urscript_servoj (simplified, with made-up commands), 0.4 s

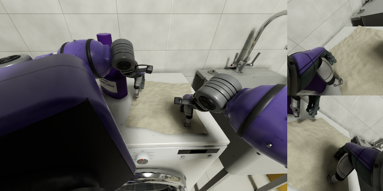R joints 123 -9 -93 83 -117 60 -132, 462 267 865, 0 1 -100, 61 79 1, 59, tips 15 9 124, 21 83 125, 4 83 125, -12 84 122. L joints -48 69 90 136 58 -85 71, 358 466 910, 1 1 -100, -69 -72 -1, 58, tips 15 -10 125, 21 -83 126, 4 -83 125, -12 -84 122. Torso joints 312. Camera 159 76 1207, 40 70 -60, 87 -50 0
right: servoj([2.1504, -0.1609, -1.6174, 1.4401, -2.0425, 1.0422, -2.3113])
right: rq_move(98)
right: set_thumb([0.015, 0.009, 0.124])
right: set_index([0.021, 0.083, 0.125])
right: set_middle([0.004, 0.083, 0.125])
right: set_ring([-0.012, 0.084, 0.122])
left: servoj([-0.8384, 1.2102, 1.5705, 2.3678, 1.0100, -1.4798, 1.2342])
left: rq_move(101)
left: set_thumb([0.015, -0.010, 0.125])
left: set_index([0.021, -0.083, 0.126])
left: set_middle([0.004, -0.083, 0.125])
left: set_ring([-0.012, -0.084, 0.122])
set_torso([0.312])

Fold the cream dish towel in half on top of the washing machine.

right: servoj([2.1525, -0.1232, -1.6374, 1.5820, -2.1205, 1.1040, -2.1386])
right: rq_move(93)
right: set_thumb([0.017, 0.007, 0.125])
left: servoj([-0.8384, 1.2114, 1.5705, 2.3661, 1.0104, -1.4796, 1.2337])
left: set_thumb([0.015, -0.011, 0.125])
left: set_index([0.021, -0.084, 0.126])
left: set_ring([-0.012, -0.083, 0.122])
